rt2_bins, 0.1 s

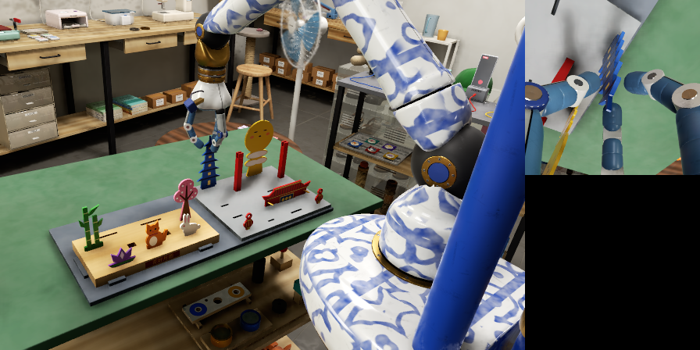R 584 79 918, 0 0 -100, 100 1 0, 25, tips 0 -20 147, 17 10 147, -18 10 147. Base. Camera -202 575 1334, 67 -57 -47, -61 -79 9

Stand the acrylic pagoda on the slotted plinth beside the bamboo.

0 128 128 126 128 128 128 211 128 128 128 128 128 128 128 128 128 128 128 128
